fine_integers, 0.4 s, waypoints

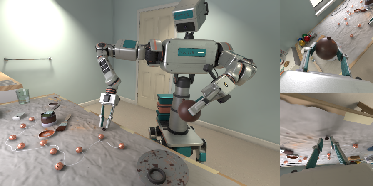R 401 -604 33, 46 -17 -87, 35 94 0, 30. L 707 -266 242, 28 -82 -49, -84 4 -54, 77. Camera 1146 -495 443, -95 11 -28, 11 99 3
40146,-60402,3260,4610,25954,-1254,2983,70729,-26555,24246,14355,-20414,13979,7734

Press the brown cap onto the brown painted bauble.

40713,-60548,2184,4560,25931,-1259,2983,70716,-26554,24261,14347,-20412,13983,6772
